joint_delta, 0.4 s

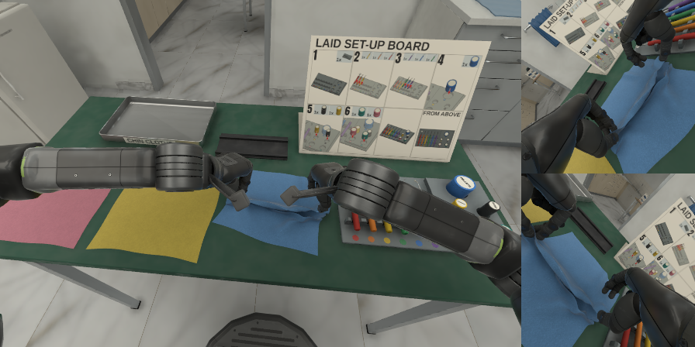R joints 52 35 -62 130 28 -98 60, 404 -94 44, 3 -6 -100, 98 19 1, 30, tips 15 24 124, 24 69 126, 5 68 125, -10 42 62, -22 40 57. L joints 78 48 -90 129 41 -66 60, 409 90 42, 5 0 -100, -87 50 -5, 0, tips 17 -30 123, 22 -43 123, 6 -41 122, -10 -43 56, -22 -42 51. Torso joints 282. Base. Head 6 49. Camera 93 8 516, 62 6 -78, 10 -100 0

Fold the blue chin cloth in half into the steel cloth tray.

R517502509451527522457502t500499500i499501499m501502500r500500503l500500502 Lt502469487i496513493m498510493r500500500l500500500 B500500500 E501500
